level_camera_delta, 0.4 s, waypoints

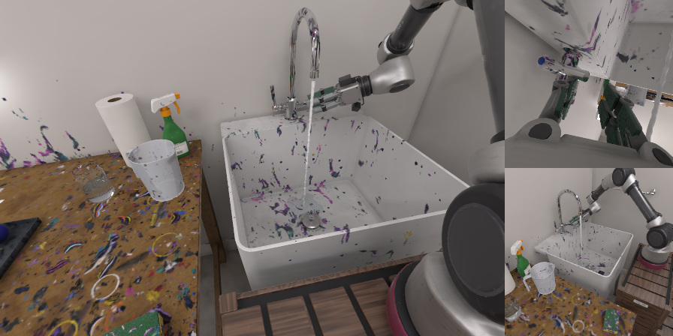R 186 312 755, -90 36 25, -27 2 -96, 47. Camera 1257, -5 61 79, 100 8 0

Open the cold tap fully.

R500490497498501500533
